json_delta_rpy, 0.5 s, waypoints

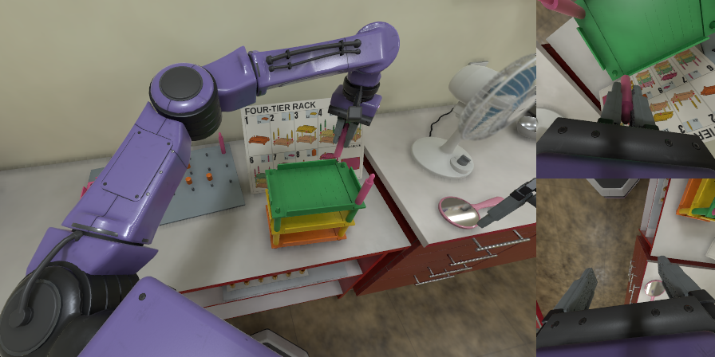R 401 -234 372, 0 0 -100, 56 83 0, 94. L 599 67 299, -1 1 -100, 6 100 1, 17. Base. Head 27 51. Camera 119 33 691, 56 28 -78, 45 -89 0

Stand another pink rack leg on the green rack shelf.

{"right": {"position": {"x": -0.2, "y": 0.4, "z": 0.2}}, "left": {"position": {"x": 3.7, "y": -20.7, "z": 0.8}, "rotation": {"roll": -0.3, "pitch": -0.5, "yaw": 0.0}, "grip": 0.00}}
